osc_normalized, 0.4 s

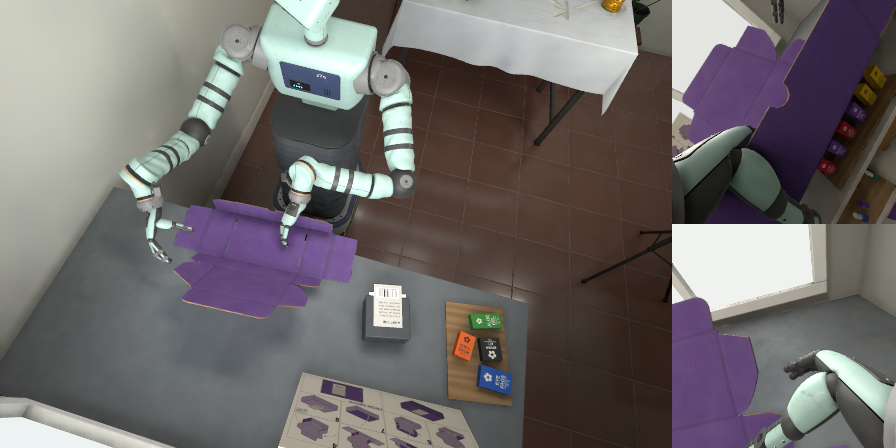R 717 -185 924, 10 81 -57, 89 -33 -31, 81, tips 12 -11 103, 18 89 104, 3 90 106. L 541 66 808, 15 13 -98, -97 18 -13, 79, tips 14 6 103, 17 -84 105, 4 -88 106. Base. Camera 991 272 1863, -44 -7 -90, -27 96 6

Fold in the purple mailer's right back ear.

[-0.081, -0.016, -0.153, -0.072, -0.088, 0.071, -1.00, 0.000, 0.000, 0.000, 0.000, 0.000, 0.000, 0.000, 0.000, 0.000, 0.000, 0.000, 0.000, 0.000, 0.000, 0.000, -0.59, 0.000, 0.000, 0.000, 0.000, 0.000, 0.000, -0.002, -0.014, -0.005, 0.000, 0.000, 0.000]
